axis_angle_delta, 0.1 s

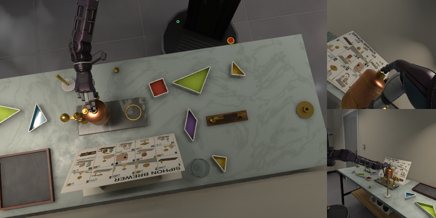R 703 -272 196, 55 31 -77, 68 37 63, 81, tips 14 -13 102, 20 85 106, 6 88 105, -9 34 55, -18 32 50. Base. Camera 815 53 1266, -16 -6 -98, -36 93 0

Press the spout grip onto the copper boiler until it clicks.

position: 0.2 0.1 0.9; rotation: 0.59 -0.80 0.14 0.5; thumb: 0.0 -0.3 -0.1; index: 0.0 0.3 -0.1; middle: 0.0 0.0 0.0; ring: 0.0 0.0 0.0; little: 0.0 0.0 0.0
base: 0.0 0.0 0.0
